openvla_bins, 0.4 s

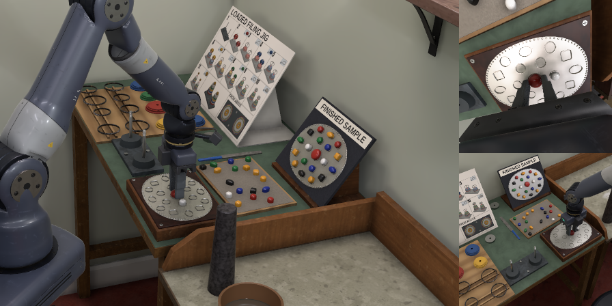R -123 85 1787, -7 88 47, 39 46 -80, 26. Camera 972, 7 -88 -47

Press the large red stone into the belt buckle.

128 129 128 128 128 128 93
